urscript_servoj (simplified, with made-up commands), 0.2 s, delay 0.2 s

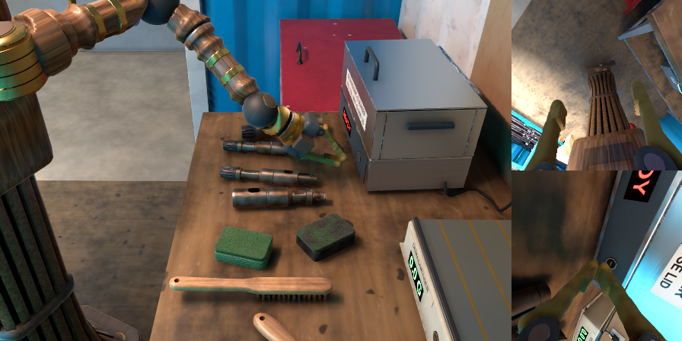R joints 96 6 -52 96 -9 30 -17, 435 -677 951, 39 -71 -59, 29 -51 81, 0. L joints 144 -9 42 87 -21 -61 50, 429 -34 1157, 0 0 -100, 0 -100 0, 100. Torso joints 480. Camera -424 -936 1568, 71 38 -59, 46 -89 -2
right: servoj([1.6816, 0.1041, -0.9062, 1.6706, -0.1546, 0.5259, -0.3011])
right: rq_move(255)
left: servoj([2.5196, -0.1572, 0.7389, 1.5254, -0.3626, -1.0634, 0.8795])
left: rq_move(0)
set_torso([0.480])

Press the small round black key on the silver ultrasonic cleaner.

right: servoj([1.6676, 0.1733, -0.8958, 1.5452, -0.1883, 0.4623, -0.2984])
